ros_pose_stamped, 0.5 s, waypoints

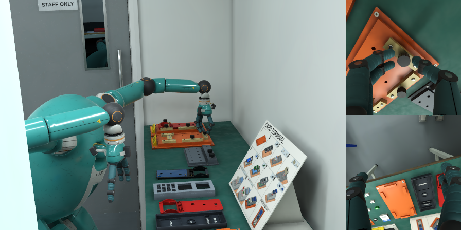R 326 -368 171, 0 1 -100, 0 100 1, 126, tips 0 -75 146, 12 74 147, -12 74 147. L 496 622 58, 1 0 -100, 78 -62 1, 30, tips 0 24 145, 12 -23 147, -12 -23 146. Base. Camera 726 -1563 720, -17 95 -25, 98 17 -4
right_pose: {position: {x: 0.3257, y: -0.3678, z: 0.1707}, orientation: {x: -0.001, y: -1.000, z: -0.007, w: 0.001}}
right_gripper: {position: 0.1261}
right_thumb: {thumb_x: 0.0000, thumb_y: -0.0749, thumb_z: 0.1456}
right_index: {index_x: 0.0115, index_y: 0.0736, index_z: 0.1467}
right_middle: {middle_x: -0.0115, middle_y: 0.0736, middle_z: 0.1467}
left_pose: {position: {x: 0.4965, y: 0.6221, z: 0.0581}, orientation: {x: 0.901, y: 0.435, z: 0.002, w: 0.002}}
left_gripper: {position: 0.0297}
left_thumb: {thumb_x: 0.0000, thumb_y: 0.0239, thumb_z: 0.1454}
left_index: {index_x: 0.0115, index_y: -0.0229, index_z: 0.1467}
left_middle: {middle_x: -0.0115, middle_y: -0.0229, middle_z: 0.1464}
base: {forward: 0.0000, left: 0.0000, turn_left: 0.000}

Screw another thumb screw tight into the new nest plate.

right_pose: {position: {x: 0.3258, y: -0.3678, z: 0.1716}, orientation: {x: -0.001, y: -1.000, z: 0.000, w: 0.000}}
left_pose: {position: {x: 0.5050, y: 0.5783, z: 0.0809}, orientation: {x: 0.873, y: 0.488, z: 0.002, w: 0.002}}
left_gripper: {position: 0.0333}
left_thumb: {thumb_x: 0.0000, thumb_y: 0.0250, thumb_z: 0.1454}
left_index: {index_x: 0.0115, index_y: -0.0248, index_z: 0.1467}
left_middle: {middle_x: -0.0115, middle_y: -0.0250, middle_z: 0.1464}
base: {forward: 0.0003, left: -0.0001, turn_left: -0.001}
